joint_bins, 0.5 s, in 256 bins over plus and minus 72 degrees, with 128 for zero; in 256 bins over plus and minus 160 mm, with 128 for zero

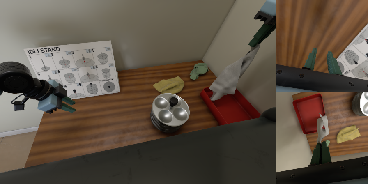R joints 130 72 -84 92 94 -115 20, 439 -497 358, 0 -5 -100, 0 100 -5, 2. L joints 107 59 -94 117 91 -70 -24, 441 226 144, 5 -26 -97, 99 16 1, 29. Torso joints 455. Base. Camera 156 -14 562, 58 -12 -80, -20 -98 0

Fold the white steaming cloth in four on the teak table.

128 128 128 128 128 128 128 13 128 128 128 128 128 128 128 67 128 128 128 128
